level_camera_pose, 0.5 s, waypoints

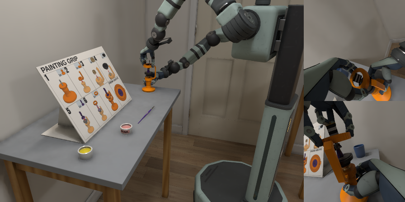R -16 416 1222, -34 41 -84, -93 -4 36, 25, tips 13 21 104, 18 58 105, 3 57 105, -10 56 101. L -17 308 1221, 7 100 6, 71 -1 -70, 49, tips 12 -9 104, 20 -72 106, 5 -71 105, -8 -36 47. Base. Camera 1258, 0 40 92, 100 0 0
R496604555466541416407496536025t500500500i500500500m500500500r500500500 L496577555507600506571499430049t500500500i500500500m500500500r500500500 B500500500

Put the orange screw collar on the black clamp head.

R496606555466542416407498536009t502513497i500492498m500496499r499500501 L496584554507600506572499431035t501491499i500505500m499505499r500501501
